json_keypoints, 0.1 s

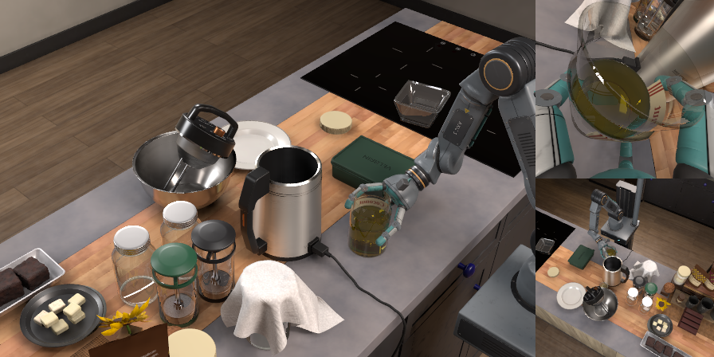R 469 170 67, 30 82 -48, 94 -35 0, 107, tips 0 -74 147, 47 27 147, -47 31 147. Camera -213 1278 1235, 52 -58 -63, -74 -67 1
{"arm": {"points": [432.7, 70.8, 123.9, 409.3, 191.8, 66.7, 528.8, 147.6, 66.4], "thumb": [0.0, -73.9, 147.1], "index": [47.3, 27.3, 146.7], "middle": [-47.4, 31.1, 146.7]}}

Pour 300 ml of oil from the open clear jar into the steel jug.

{"arm": {"points": [433.2, 70.7, 123.7, 416.7, 189.3, 66.8, 522.1, 150.3, 66.2], "thumb": [0.0, -65.3, 148.1], "index": [46.8, 27.2, 147.1], "middle": [-42.4, 29.1, 147.7]}}
